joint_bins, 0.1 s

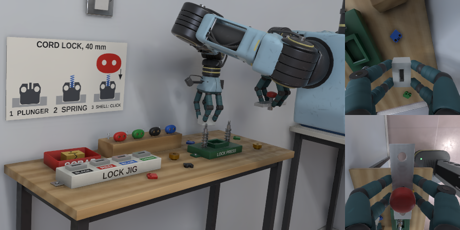R joints 110 58 -99 129 -77 89 70, 365 -179 146, 0 0 -100, -100 0 0, 29, tips 19 -23 130, 19 23 131, -19 23 131, -19 -23 131. L joints 106 16 -110 88 -73 76 47, 477 23 89, 0 0 -100, 94 -34 0, 25, tips 18 19 130, 19 -23 131, -19 -21 130, -19 20 130. Torso joints 642. Base. Camera -417 1114 360, 68 -71 -19, -71 -70 9

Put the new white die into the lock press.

128 128 128 128 128 128 128 32 128 128 128 128 128 128 128 128 128 128 128 128 135 141 128 149 129 128 146 24 128 128 128 128 128 128 128 128 128 128 128 128 128 128 128 128
